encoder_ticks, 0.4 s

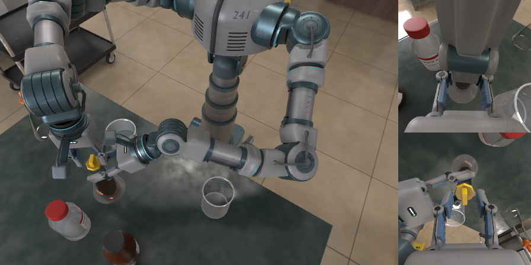R joints 113 14 -107 65 -68 88 -168, 595 -67 1017, -1 0 -100, 60 -80 0, 41. L joints 63 24 -62 102 -138 48 -156, 599 -70 963, 59 -67 -45, -75 -67 2, 31. Torso joints 310. Base. Camera 737 282 1553, -51 -27 -81, -51 86 4
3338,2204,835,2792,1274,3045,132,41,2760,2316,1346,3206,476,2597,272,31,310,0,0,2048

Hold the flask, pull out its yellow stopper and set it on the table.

3338,2204,835,2790,1275,3046,131,1,2760,2316,1346,3205,478,2596,272,0,310,0,0,2048
